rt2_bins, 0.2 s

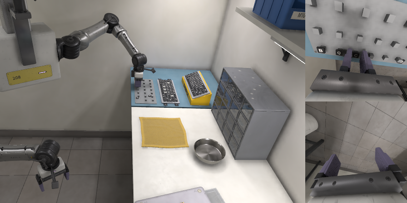R 561 -84 695, 0 0 -100, 0 -100 0, 94. L 164 623 777, 0 0 -100, 84 -54 0, 24. Camera 1301 -225 1591, -63 55 -55, 61 79 9

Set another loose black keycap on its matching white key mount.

0 128 128 128 128 128 128 0 128 128 127 128 128 128 255
